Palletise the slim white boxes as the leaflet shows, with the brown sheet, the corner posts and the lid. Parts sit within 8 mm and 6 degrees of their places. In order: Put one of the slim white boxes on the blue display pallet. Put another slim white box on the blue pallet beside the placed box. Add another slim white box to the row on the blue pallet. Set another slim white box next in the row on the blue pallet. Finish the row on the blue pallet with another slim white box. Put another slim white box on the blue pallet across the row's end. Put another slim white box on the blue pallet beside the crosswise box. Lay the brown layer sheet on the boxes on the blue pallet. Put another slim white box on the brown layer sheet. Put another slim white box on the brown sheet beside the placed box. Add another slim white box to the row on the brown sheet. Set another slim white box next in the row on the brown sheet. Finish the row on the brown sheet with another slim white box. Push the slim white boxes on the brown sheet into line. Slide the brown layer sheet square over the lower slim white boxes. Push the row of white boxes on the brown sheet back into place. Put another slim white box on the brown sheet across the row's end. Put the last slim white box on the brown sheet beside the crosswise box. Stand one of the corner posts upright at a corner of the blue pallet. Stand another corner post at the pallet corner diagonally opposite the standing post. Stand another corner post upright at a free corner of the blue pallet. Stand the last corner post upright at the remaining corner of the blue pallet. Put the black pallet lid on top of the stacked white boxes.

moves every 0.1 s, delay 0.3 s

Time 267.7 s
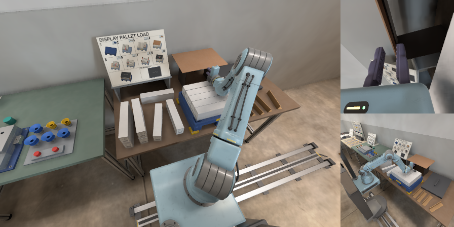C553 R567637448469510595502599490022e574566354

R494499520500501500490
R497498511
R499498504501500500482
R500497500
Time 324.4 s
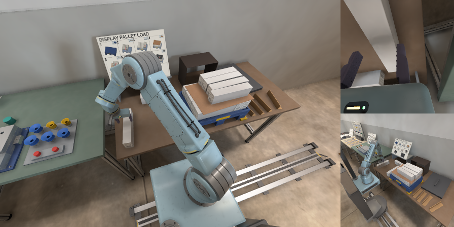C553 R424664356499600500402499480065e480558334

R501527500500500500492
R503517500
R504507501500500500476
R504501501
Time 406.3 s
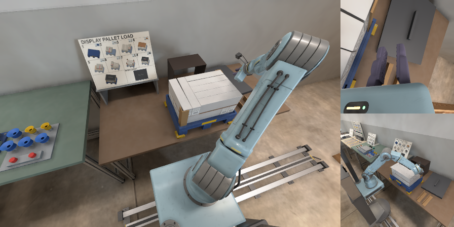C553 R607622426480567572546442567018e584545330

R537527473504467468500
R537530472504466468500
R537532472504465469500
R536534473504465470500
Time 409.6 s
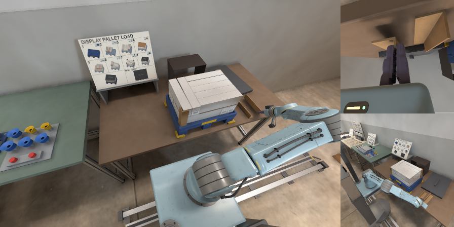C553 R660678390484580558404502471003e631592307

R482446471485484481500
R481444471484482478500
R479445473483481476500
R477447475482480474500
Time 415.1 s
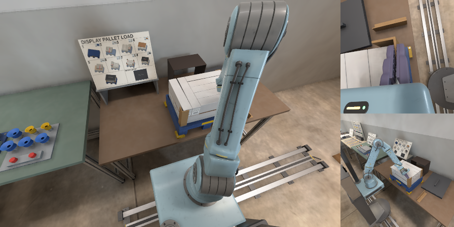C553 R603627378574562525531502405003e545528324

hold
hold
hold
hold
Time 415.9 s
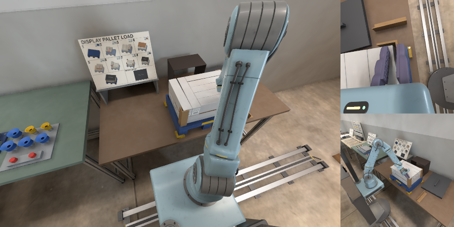C553 R603627377574562525531502405013e545528324

R508485499500510504500
R515497499500518509500e516503502
R521507498501526514505e526509511
R525516498503529519500e531513515
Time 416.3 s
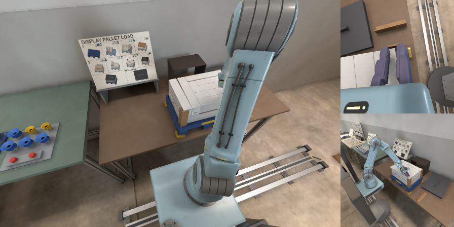C553 R603621377575562524529502404013e544525319

R522519499505528521500e535514514
R523523499507529525500
R524528501510529529500
R523532502514528531500
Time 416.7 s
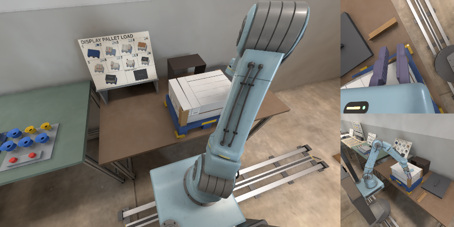C553 R612621377565576500493506400018e553528322

R522534503518526530500
R522536505521524529500
R523539506523524528500
R524542507525524525500
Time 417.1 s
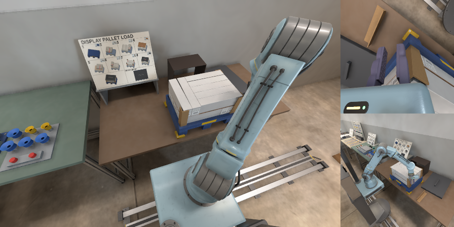C553 R622633377525596492449506414018e575536325

R525546507527525522500
R525547506526524518500
R523547505522521513500
R515541504516515507500
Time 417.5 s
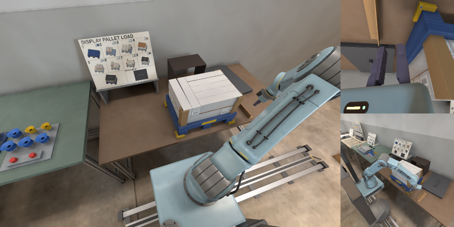C553 R632650380487596523421504439018e603550316

R506532502508508503500
R500521500
hold
R499502500
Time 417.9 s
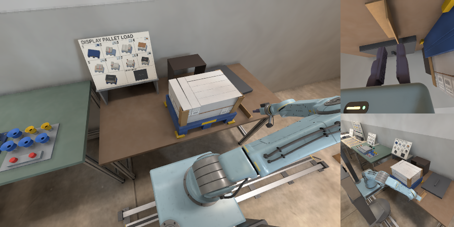C553 R642669383480580557406501466018e626573301

hold
hold
hold
R499513503
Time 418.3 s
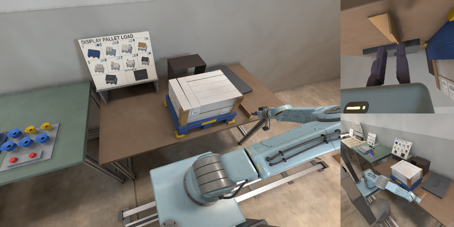C553 R642674383481579559405501468018e629578299

R499526505
R500530505
R501523502500500500494
R501513501
R502505501500500500482
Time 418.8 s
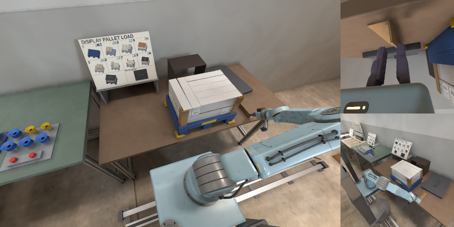C553 R642680384481579559405501468018e630582301

R503500501
hold
R501500500
R501500500
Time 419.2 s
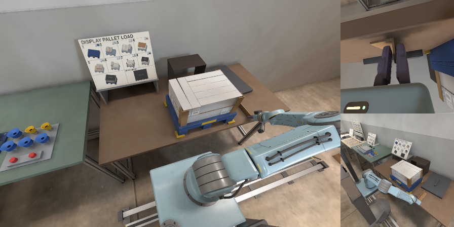C553 R643686385481579559405500468005e632588302

hold
hold
R500487500
R498472500
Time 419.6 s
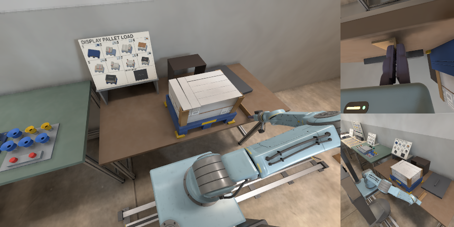C553 R643686385481579559405500468003e632589302

R492458500498502503500
R486449501496505507500
R480444502494506509500
R476443502493507510500
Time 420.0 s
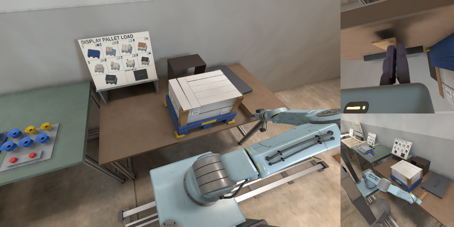C553 R643681385481579559405501468003e630584302

R473444503492508511500
R472445503491508511500
R470444504490509510500
R468447505490510510500
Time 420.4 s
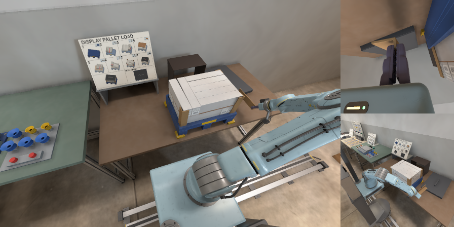C553 R635657385476581554403487477003e619562304

R465449506490510510500
R463450507489511510500
R461451508489511509500
R458453509488512509500
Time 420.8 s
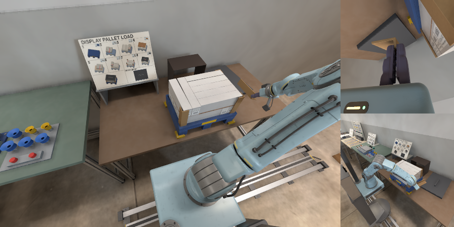C553 R622634386471584547405470494003e602544307

R456457510488512510500
R454459512487512510500
R453462512487512509500
R450464513486512509500
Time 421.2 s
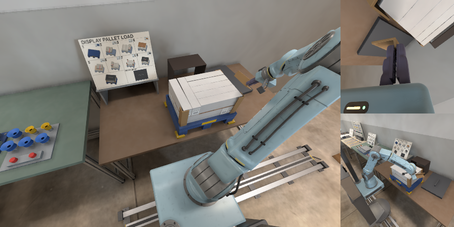C553 R605613389467586538410459516003e584532309

R447468514485511509500
R446471515485511509500
R445475516485510509500
R444478516485510509500
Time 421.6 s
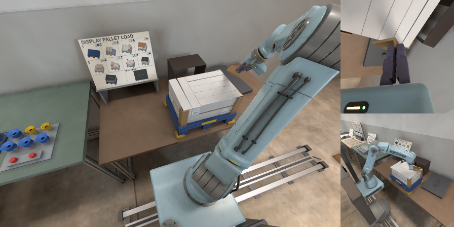C553 R584596394461588528422453541003e570527311

R442481517483509509500
R441484517483509508500
R442488517482508508500
R441490518482508507500
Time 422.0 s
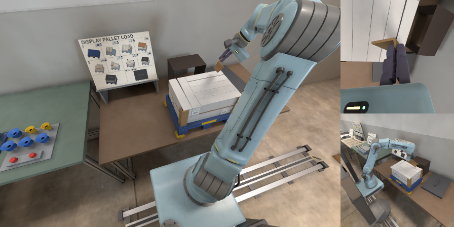C553 R560585400453587514436456563003e561527316

R442493519482508506500
R440495518482508506500
R441498519482507506500
R442500519482507505500
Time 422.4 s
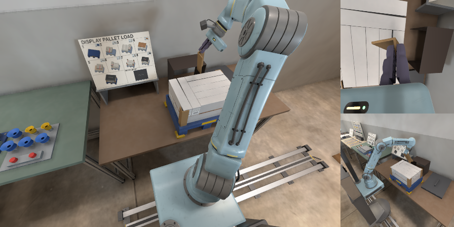C553 R538579406445584499448467579003e555532328

R445503518484507504500
R451506516486506504500
R462516513489505503500
R474529510492504502500
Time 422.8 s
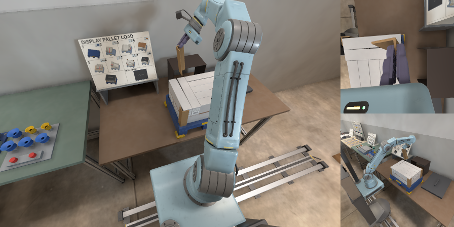C553 R509577415437576481462491592003e545542343

R487537504495502501500
R497541501498501501500
R502544500e507505503
R503544499
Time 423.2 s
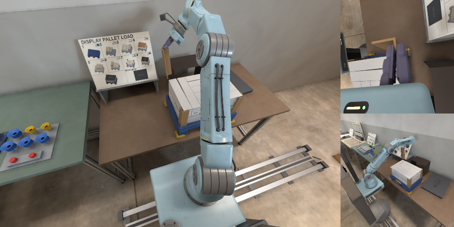C553 R491584420433569474469506595003e537553354

R503543499
R503541498
R503535499
R502526499
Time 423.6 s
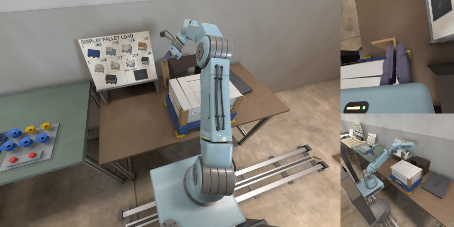C553 R491601421432568473470507595003e538556355

R501514499
hold
hold
hold
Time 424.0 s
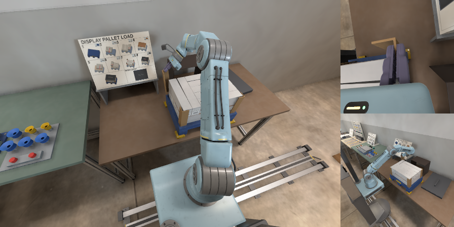C553 R492618420432568473470507595003e539559358

R505504497499500499500
R509507495
R510507495499501500500
R507505496
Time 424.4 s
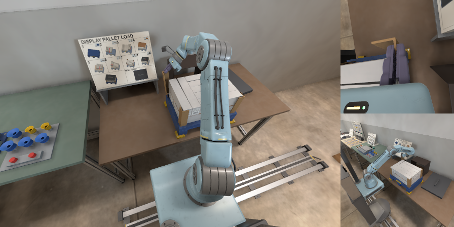C553 R492619420432568473470507595003e539560358

R504503498
hold
hold
hold
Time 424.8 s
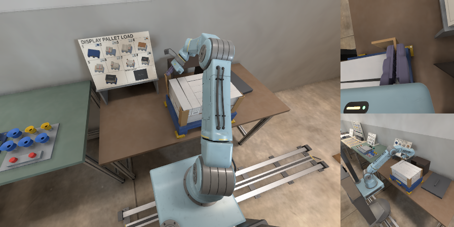C553 R495622418432568473470509595003e541559357

R500501500
R500503500
R500505500
R500506500
R500500500
hold
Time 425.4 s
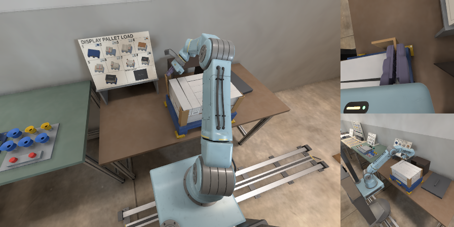C553 R496623418432568473470509595003e541559357

hold
hold
hold
hold
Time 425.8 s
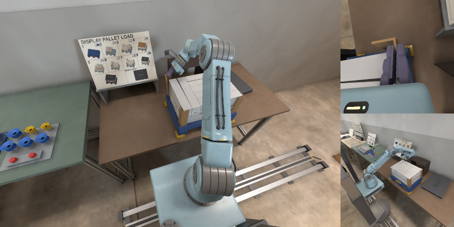C553 R496623418432568473470509595003e541559358

hold
R499500500
R498500500501500500500
R497501501
R497501501
R498502501
R500503500
R502504499500500502500
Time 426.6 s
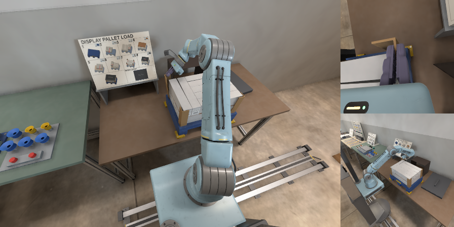C553 R495623418432568473470508595003e541559358

R503503498501500503500
R504502497501500503500
R504501497501500503500
R504501498501500503500
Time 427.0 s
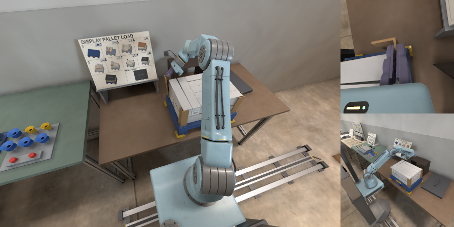C553 R495625418432568473470508595003e541559358

R504501498502500503500
R504501498502500503500
R504501497501500503500
R504501498501500503500
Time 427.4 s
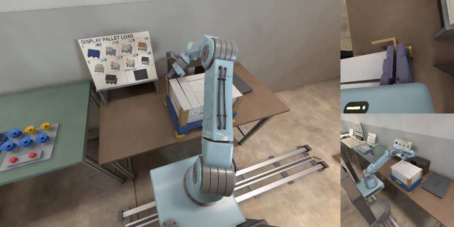C553 R497625417429566475470505595003e543559357

R505501498501500503500
R504501498501500502500
R501500499
hold
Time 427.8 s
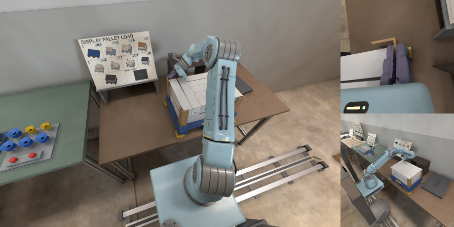C553 R499626416426563476470501595003e546558357

hold
R500500500500500500510
R500500500500500500507
R500500501
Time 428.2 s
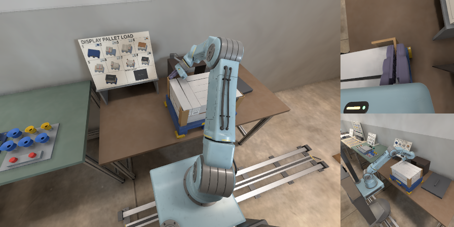C553 R500626416425562477470500595003e547558356

hold
hold
hold
hold
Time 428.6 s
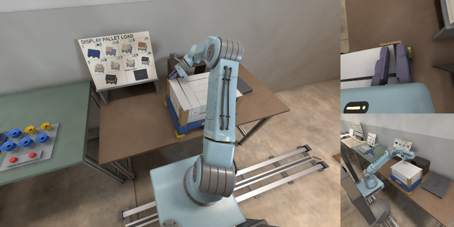C553 R500626416425562477470500595013e547558356

hold
hold
R500492500
R500484500
